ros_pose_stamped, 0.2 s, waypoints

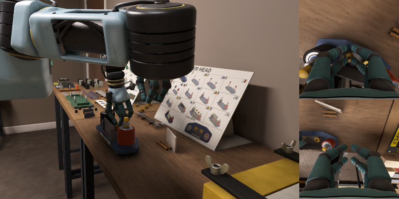R 362 -199 206, 0 0 -100, 5 -100 0, 6, tips 19 -11 131, 19 11 131, -19 11 131, -19 -11 131. L 360 38 69, 14 6 -99, 39 -92 0, 7, tips 19 12 131, 19 -11 131, -19 -10 130, -19 13 131. Base. Camera 62 -745 334, 46 86 -21, 88 -47 3
right_pose: {position: {x: 0.3622, y: -0.1987, z: 0.2058}, orientation: {x: -1.000, y: -0.024, z: -0.002, w: 0.002}}
right_gripper: {position: 0.0064}
right_thumb: {thumb_x: 0.0187, thumb_y: -0.0115, thumb_z: 0.1312}
right_index: {index_x: 0.0186, index_y: 0.0111, index_z: 0.1313}
right_middle: {middle_x: -0.0186, middle_y: 0.0113, middle_z: 0.1308}
right_ring: {ring_x: -0.0186, ring_y: -0.0111, ring_z: 0.1308}
left_pose: {position: {x: 0.3603, y: 0.0379, z: 0.0693}, orientation: {x: -0.977, y: -0.198, z: -0.073, w: 0.015}}
left_gripper: {position: 0.0067}
left_thumb: {thumb_x: 0.0187, thumb_y: 0.0115, thumb_z: 0.1311}
left_index: {index_x: 0.0186, index_y: -0.0113, index_z: 0.1307}
left_middle: {middle_x: -0.0186, middle_y: -0.0102, middle_z: 0.1295}
left_ring: {ring_x: -0.0186, ring_y: 0.0129, ring_z: 0.1315}
base: {forward: 0.0000, left: 0.0000, turn_left: 0.000}

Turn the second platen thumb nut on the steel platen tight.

right_pose: {position: {x: 0.3632, y: -0.1988, z: 0.2054}, orientation: {x: -1.000, y: -0.024, z: -0.001, w: 0.002}}
right_gripper: {position: 0.0068}
right_thumb: {thumb_x: 0.0191, thumb_y: -0.0117, thumb_z: 0.1310}
right_index: {index_x: 0.0186, index_y: 0.0117, index_z: 0.1309}
right_middle: {middle_x: -0.0186, middle_y: 0.0118, middle_z: 0.1316}
right_ring: {ring_x: -0.0186, ring_y: -0.0112, ring_z: 0.1308}
left_pose: {position: {x: 0.3619, y: 0.0275, z: 0.0661}, orientation: {x: -0.988, y: 0.118, z: -0.101, w: -0.015}}
left_gripper: {position: 0.0071}
left_thumb: {thumb_x: 0.0187, thumb_y: 0.0120, thumb_z: 0.1314}
left_middle: {middle_x: -0.0186, middle_y: -0.0115, middle_z: 0.1309}
left_ring: {ring_x: -0.0186, ring_y: 0.0111, ring_z: 0.1307}
